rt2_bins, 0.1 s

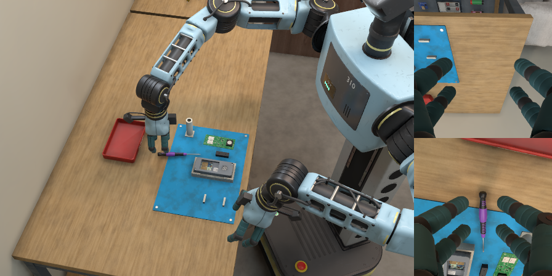R 580 -143 63, 0 0 -100, -31 -95 0, 29, tips 19 -23 131, 19 23 131, -19 23 131, -19 -23 131. L 475 231 174, 31 -17 -94, 48 88 0, 65, tips 19 41 131, 19 -41 131, -19 -41 131, -19 41 131. Base. Camera 707 680 1135, -19 -59 -79, -95 31 0

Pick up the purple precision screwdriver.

0 125 129 120 128 128 128 192 128 128 128 128 128 128 128 128 128 128 128 128 128 128 128 128 128 128 104 128 128 128 128 128 128 128 128 128 128 128 128 128 128 128
